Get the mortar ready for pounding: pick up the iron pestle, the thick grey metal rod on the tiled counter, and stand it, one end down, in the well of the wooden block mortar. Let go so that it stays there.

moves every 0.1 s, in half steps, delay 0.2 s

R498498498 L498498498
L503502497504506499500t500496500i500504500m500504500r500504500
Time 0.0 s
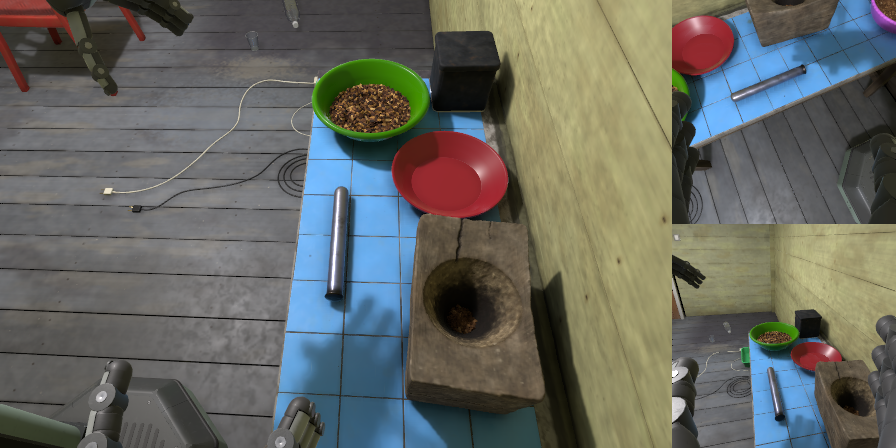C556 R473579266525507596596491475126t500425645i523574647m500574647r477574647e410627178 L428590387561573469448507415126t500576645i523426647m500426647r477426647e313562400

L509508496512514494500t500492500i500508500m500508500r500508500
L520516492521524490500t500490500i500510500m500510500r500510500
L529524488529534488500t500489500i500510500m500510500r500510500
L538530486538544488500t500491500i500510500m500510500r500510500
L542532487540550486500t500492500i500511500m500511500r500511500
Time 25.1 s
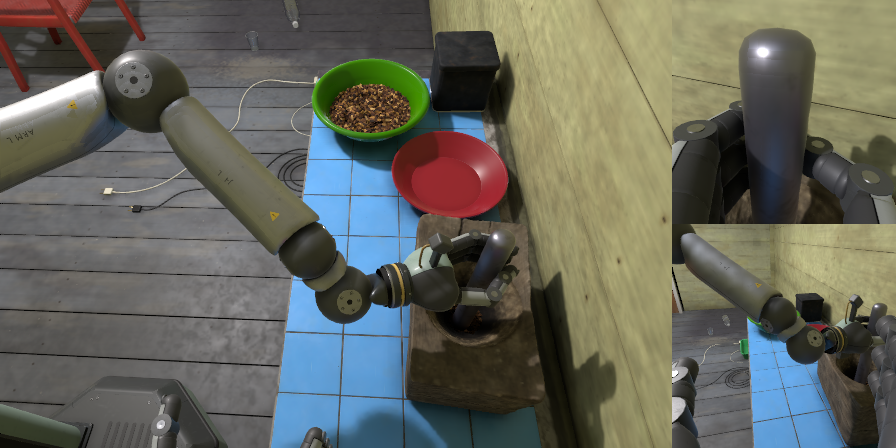C556 R473607266525507596596491475126t500425645i523574647m500574647r477574647e410655178 L554637321597510520520500402003t500510644i523490646m500489646r477489646e436586360

Lt500499500r500501500
Lt500498500m500501500
Lt500502501i500499500m500500501r500500501
Lt500502501i500499500
hold
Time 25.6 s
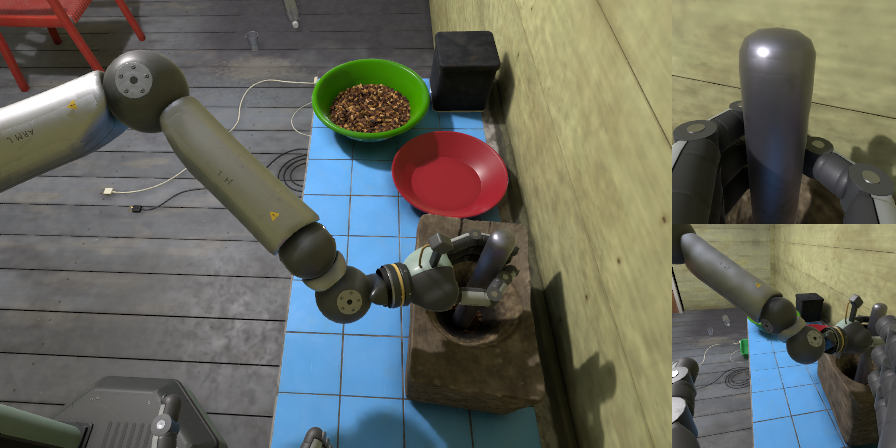C556 R473607266525507596596491475126t500425645i523574647m500574647r477574647e410655178 L554637321597510520520500402003t500510644i523490646m500489646r477489646e436586360

Li500501500m500500499
Li500501500r500501499
hold
hold
hold
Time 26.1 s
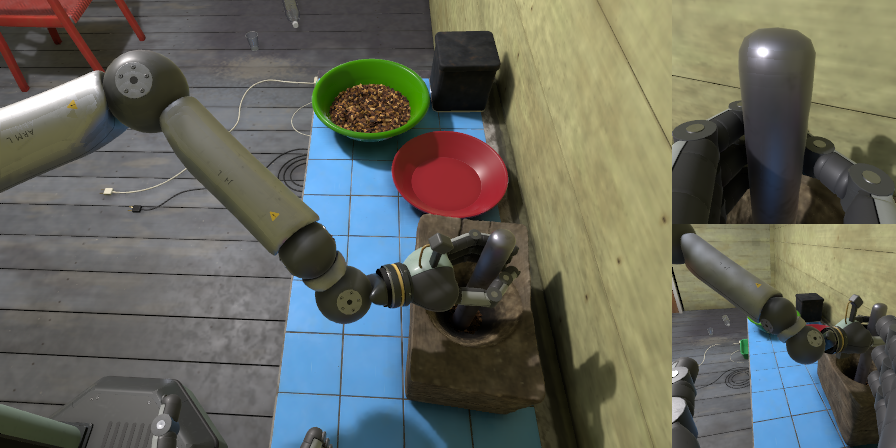C556 R473607266525507596596491475126t500425645i523574647m500574647r477574647e410655178 L554637321597510520520500402005t500512645i523489647m500489646r477489647e436586360

hold
hold
hold
hold
hold
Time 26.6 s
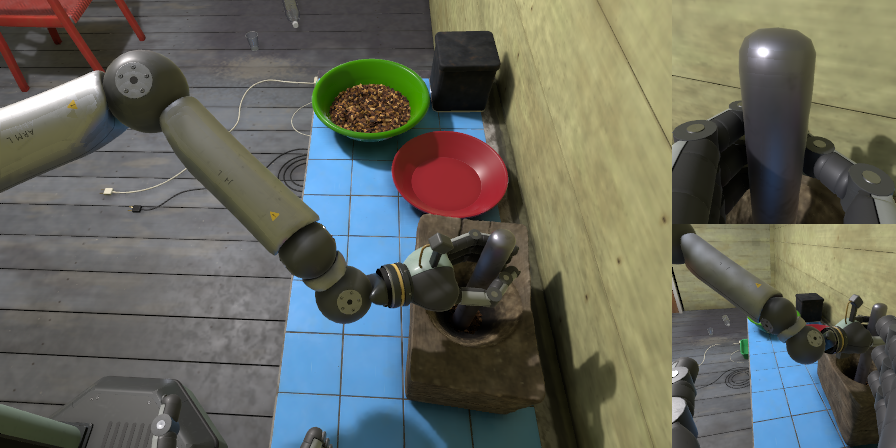C556 R473607266525507596596491475126t500425645i523574647m500574647r477574647e410655178 L554637321597510520520500402005t500512645i523489647m500489646r477490646e436586360

hold
hold
hold
hold
hold
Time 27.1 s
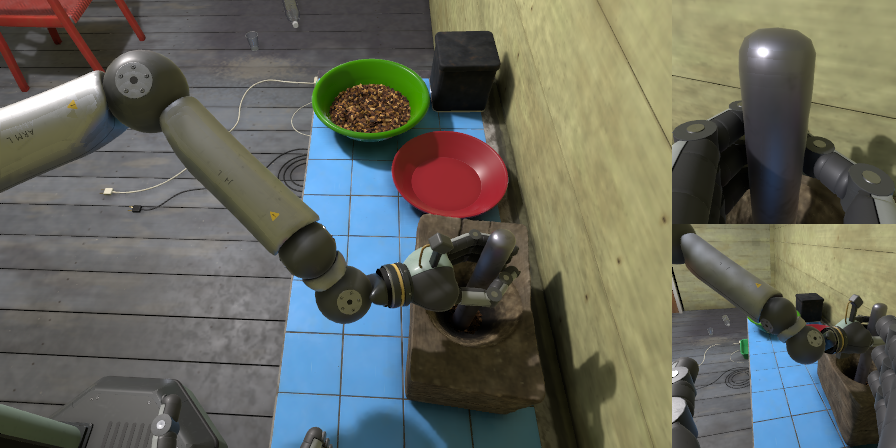C556 R473607266525507596596491475126t500425645i523574647m500574647r477574647e410655178 L554637321597510520520500402005t500512645i523489647m500489646r477490646e436586360

hold
hold
hold
hold
hold
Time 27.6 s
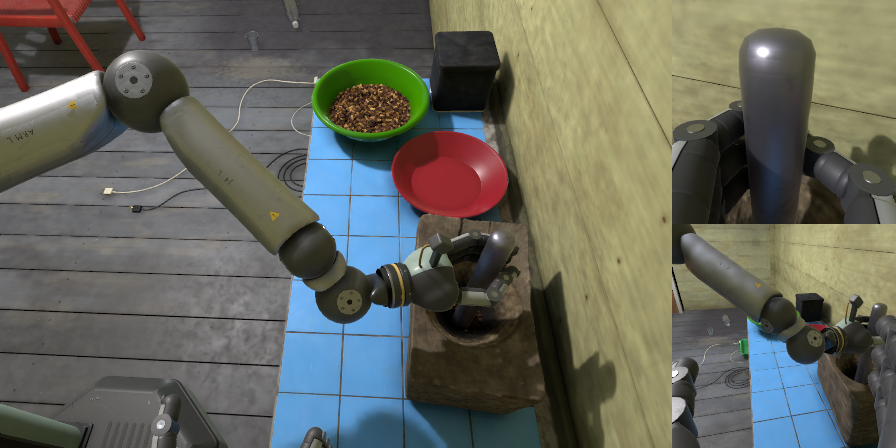C556 R473607266525507596596491475126t500425645i523574647m500574647r477574647e410655178 L554637321597510520520500402005t500512645i523489647m500489646r477490646e436586360

hold
hold
Lr500500501
hold
hold
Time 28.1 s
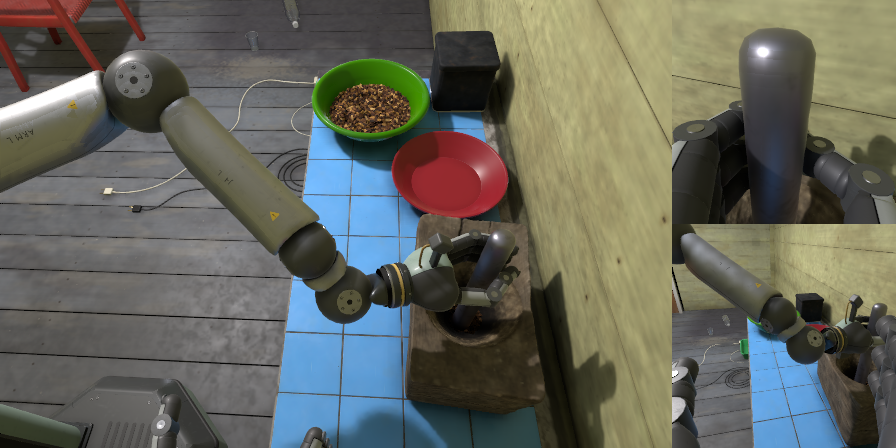C556 R473607266525507596596491475126t500425645i523574647m500574647r477574647e410655178 L554637321597510520520500402005t500512645i523489647m500489646r477489646e436586360

Lr500500499
hold
hold
hold
hold
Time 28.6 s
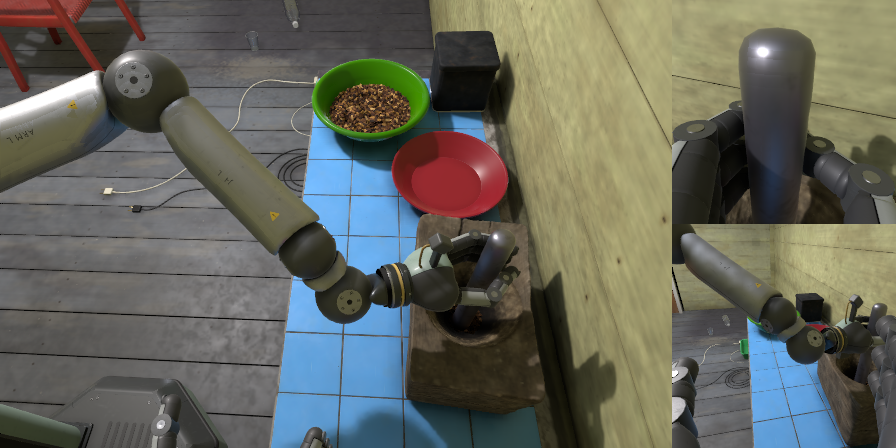C556 R473607266525507596596491475126t500425645i523574647m500574647r477574647e410655178 L554637321597510520520500402005t500512645i523489647m500489646r477489647e436586360

hold
hold
hold
hold
hold
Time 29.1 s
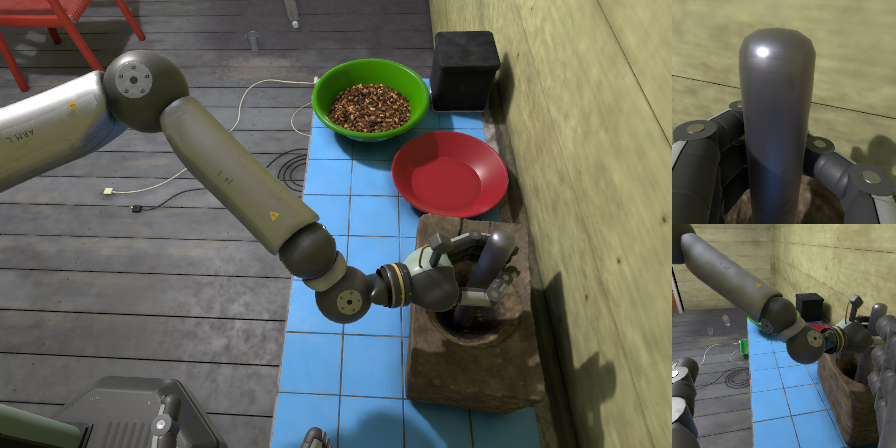C556 R473607266525507596596491475126t500425645i523574647m500574647r477574647e410655178 L554637321597510520520500402005t500512645i523489647m500489646r477489646e436586360

hold
hold
hold
hold
hold
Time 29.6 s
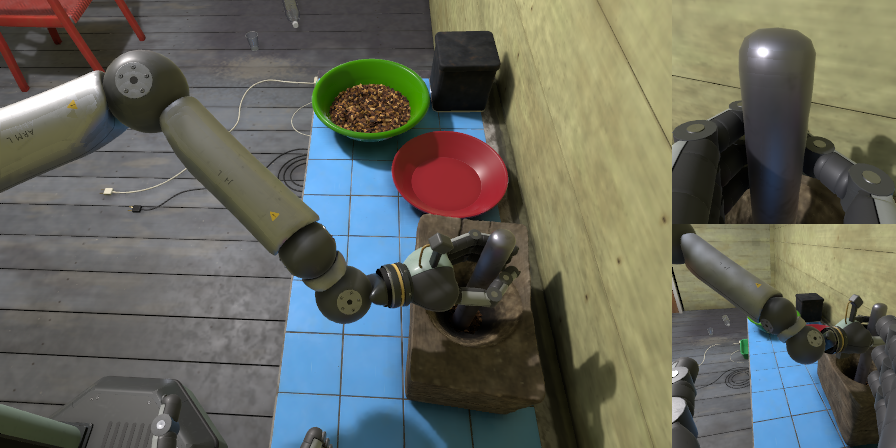C556 R473607266525507596596491475126t500425645i523574647m500574647r477574647e410655178 L554637321597510520520500402005t500512645i523489647m500489646r477489646e436586360

hold
hold
hold
hold
hold
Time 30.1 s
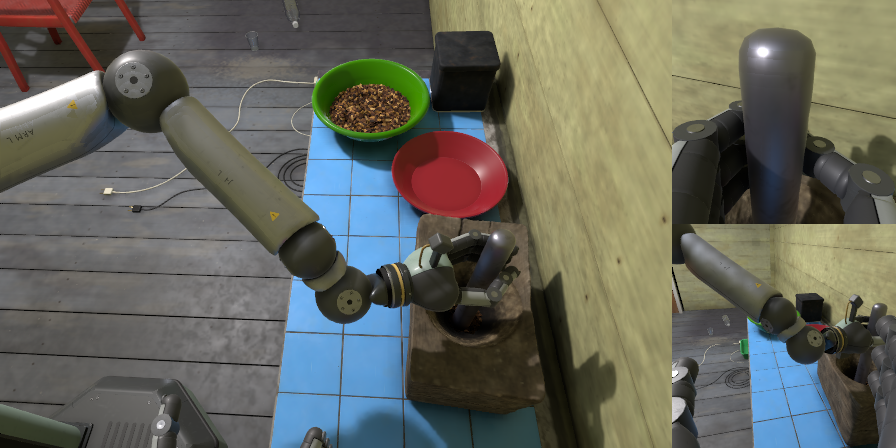C556 R473607266525507596596491475126t500425645i523574647m500574647r477574647e410655178 L554637321597510520520500402005t500512645i523489647m500489646r477489646e436586360

hold
hold
hold
hold
hold
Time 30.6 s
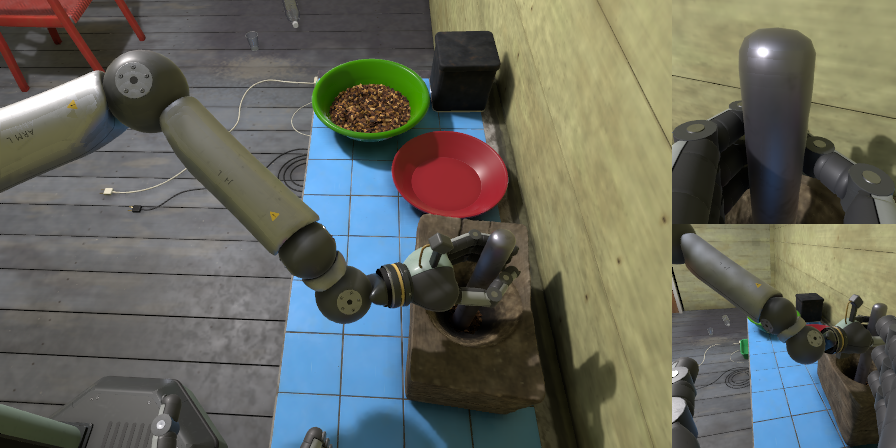C556 R473607266525507596596491475126t500425645i523574647m500574647r477574647e410655178 L554637321597510520520500402005t500512645i523489647m500489646r477489646e436586360

hold
hold
hold
hold
hold
hold
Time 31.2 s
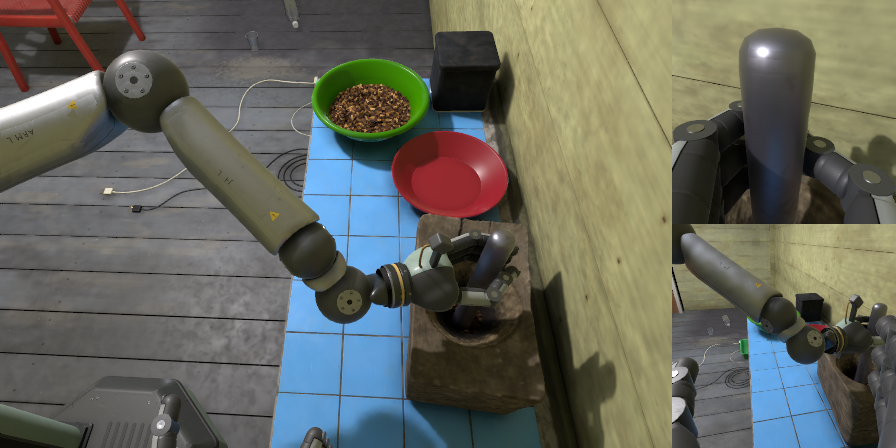C556 R473607266525507596596491475126t500425645i523574647m500574647r477574647e410655178 L554637321597510520520500402005t500512645i523489647m500489646r477489646e436586360

hold
hold
hold
hold
hold
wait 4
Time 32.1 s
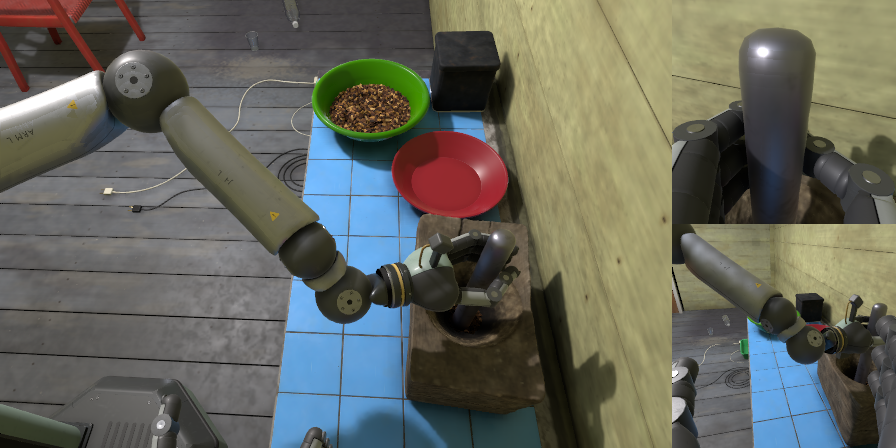C556 R473607266525507596596491475126t500425645i523574647m500574647r477574647e410655178 L554637321597510520520500402005t500512645i523489647m500489646r477489646e436586360

L497498497
L495498495
L494498492r500501500
L494498492
L495496493
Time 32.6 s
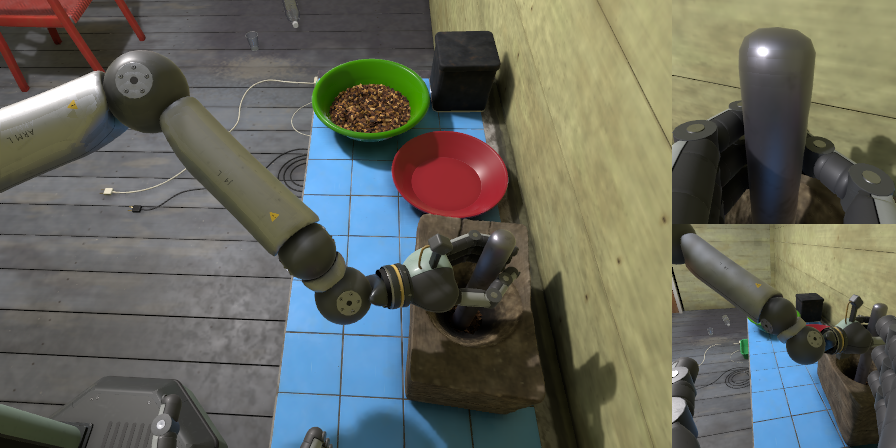C556 R473607266525508596596491475126t500425645i523574647m500574647r477574647e410655178 L554637321597510520520500402005t500512645i523489647m500489646r477489646e436586360

L497496495
L497498497
Lt500502500i500498500m500499500r500499500
Lt500506500i500495500m500495500r500495500
Lt500509500i500491500m500492500r500491500
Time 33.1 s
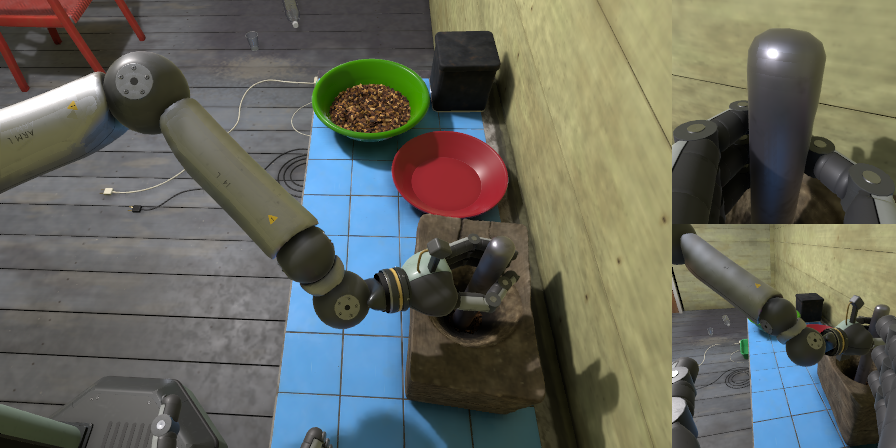C556 R473607266525507596596491475126t500425645i523574647m500574647r477574647e410655178 L553637319597510520520500402005t500512645i523489647m500489646r477489647e437586360

hold
Lr500495500
hold
hold
hold
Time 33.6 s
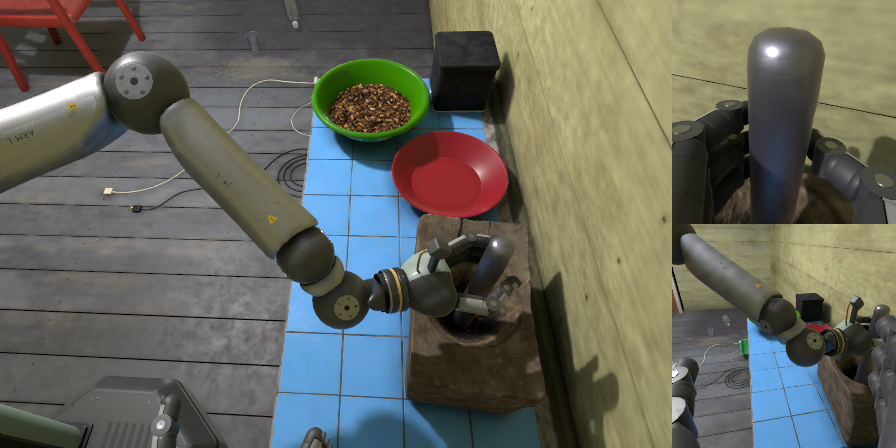C556 R473607266525507596596491475126t500425645i523574647m500574647r477574647e410655178 L553637319597510520520500402021t500520645i523481647m500481646r477481647e437586360

hold
hold
L496496499
L496494499
hold
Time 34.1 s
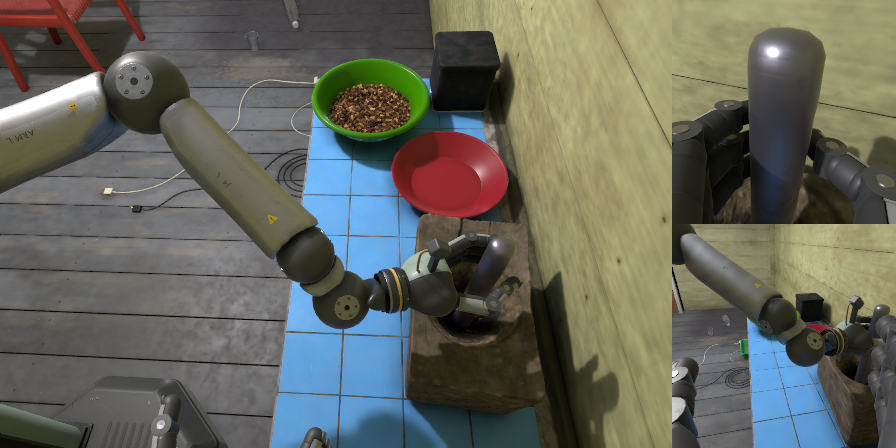C556 R473607266525507596596491475126t500425645i523574647m500574647r477574647e410655178 L553637319597510520520500402022t500521645i523480647m500481646r477480647e437586360

hold
hold
hold
hold
hold
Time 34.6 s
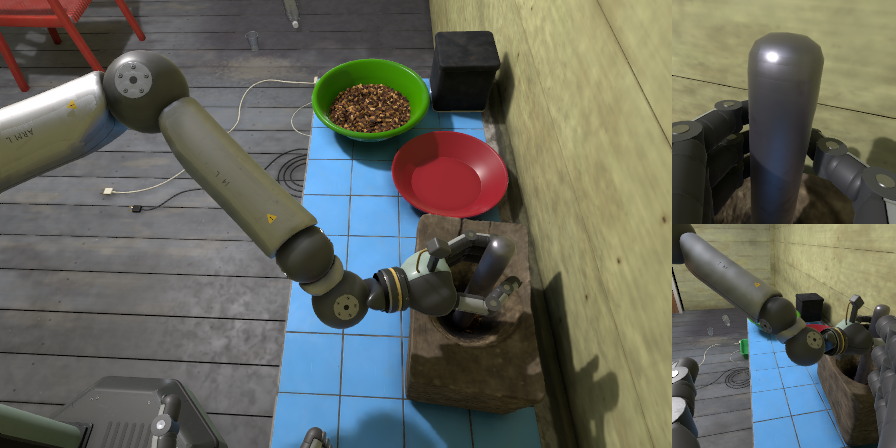C556 R473607266525507596596491475126t500425645i523574647m500574647r477574647e410655178 L553637319597510520520500402022t500521645i523480647m500481646r477480647e437586360

hold
hold
Lt500502500i500498500m500497500r500498500
Lt500506500i500494500m500494500r500495500
Lt500509500i500491500m500491500r500491500
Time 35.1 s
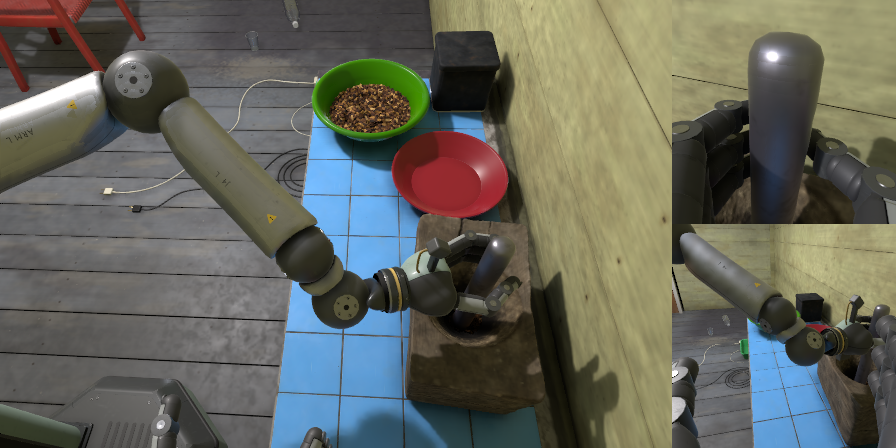C556 R473607266525507596596491475126t500425645i523574647m500574647r477574647e410655178 L553637319597510520520500402022t500521645i523480647m500481646r477480647e437586360

Lt500511500i500489500m500489500r500489500
hold
hold
hold
hold
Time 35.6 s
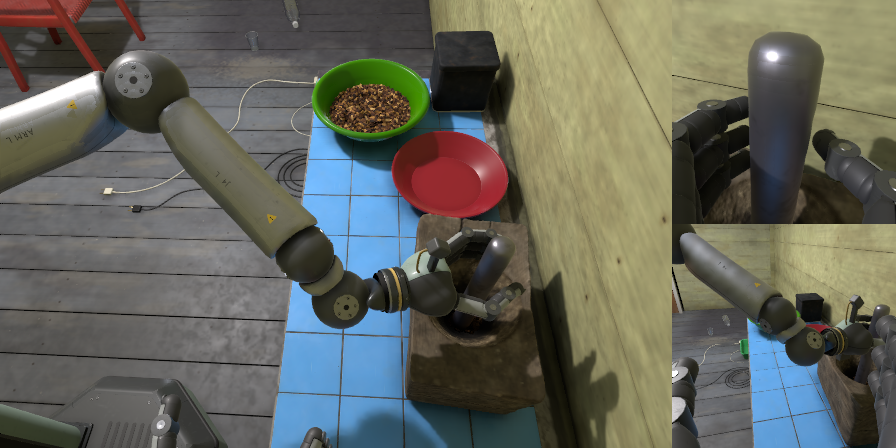C556 R473607266525507596596491475126t500425645i523574647m500574647r477574647e410655178 L553637319597510520520500402045t500532645i523469647m500469646r477469647e437586360

L494496499t500502500i500498500m500498500r500499500
L486494499t500505500i500495500m500495500r500495500
L473488500t500509500i500492500m500492500r500492500
L458480497t500509500i500491500m500491500r500491500
L443474491500500502500i500494500m500494500
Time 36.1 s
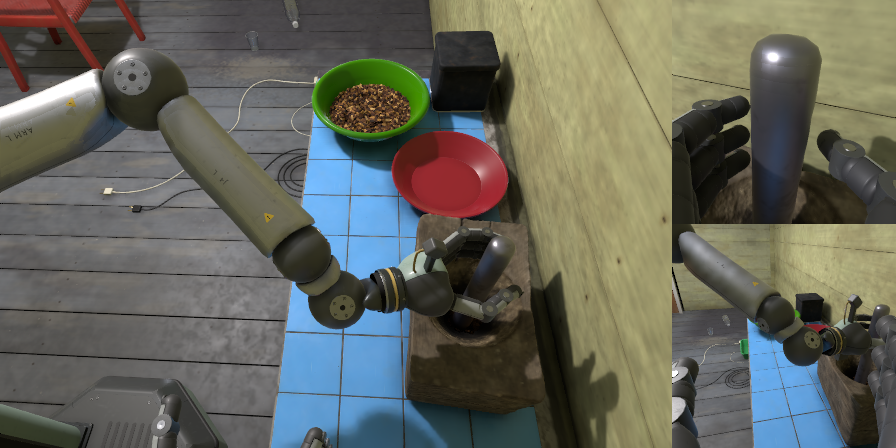C556 R473607266525507596596491475126t500425645i523574647m500574647r477574647e410655178 L551636319597510520520500402052t500535645i523465647m500465646r477466647e436586361

L429466486498498508500
L424464481495498513500
L432466483496500520500e483540537
L443468487495500523500e495536513
L445468488494500525500e507534495
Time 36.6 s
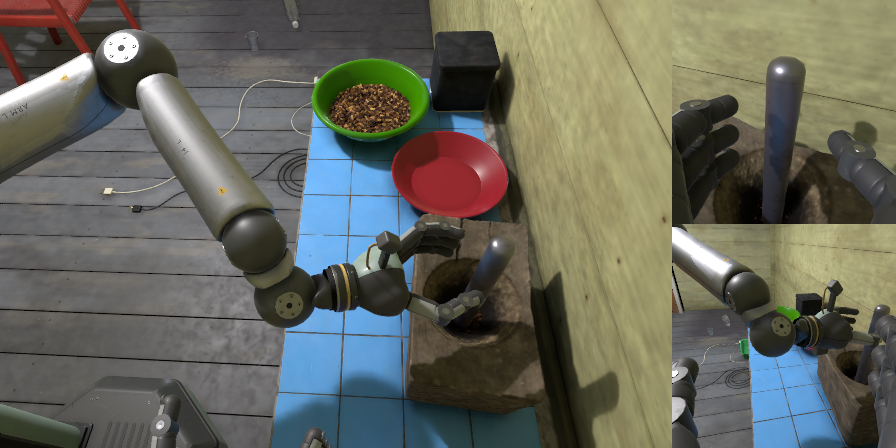C556 R473607266525507596596491475126t500425645i523574647m500574647r477574647e410655178 L534629316596517520520499402066t500543645i523459647m500459646r477458647e431586371

L445470490495500523500
L451472491496498520500
L465480492e513486476
L480488496e507482485
L492496498502498502500e504494491
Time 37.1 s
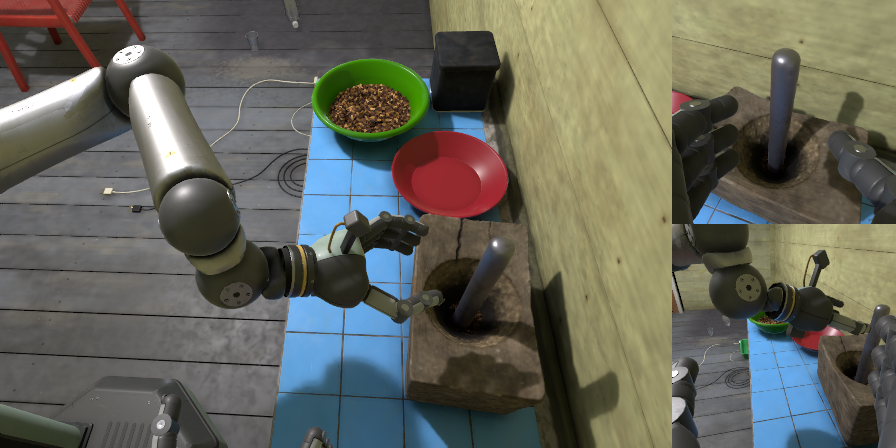C556 R473607266525508596596491475126t500425645i523574647m500574647r477574647e410655178 L520621313592536518520499402067t500543645i523458647m500459646r477458647e431592372

Le504502493
hold
L496500499
hold
hold
